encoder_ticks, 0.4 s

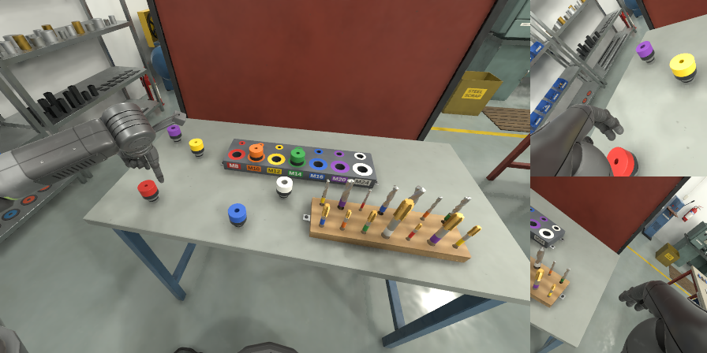R joints -39 87 91 102 92 -102 10, 326 -507 354, 0 0 -100, 100 0 0, 96, tips 15 -12 123, 21 106 124, 4 106 125, -13 107 122, -28 104 102. L joints 71 72 -66 113 49 -96 89, 454 432 117, 0 0 -100, -58 -82 0, 62, tips 15 -8 125, 23 -85 126, 6 -85 126, -10 -41 66, -21 -39 59. Torso joints 289. Base. Head 14 42. Camera 92 19 533, 69 18 -70, 24 -97 -1
1604,3039,3079,3211,3095,889,2157,96,15,-12,123,21,106,124,4,106,125,-13,107,122,-28,104,102,2861,2871,1292,3329,2600,951,3066,62,15,-8,125,23,-85,126,6,-85,126,-10,-41,66,-21,-39,59,289,0,0,2048,2204,2528

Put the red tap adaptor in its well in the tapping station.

1604,3039,3079,3211,3095,889,2157,96,15,-12,123,21,106,124,4,106,125,-13,107,122,-28,104,102,2823,2928,1290,3326,2599,977,3103,62,15,-9,125,23,-85,126,6,-85,126,-10,-41,65,-22,-39,59,289,0,0,2048,2204,2528
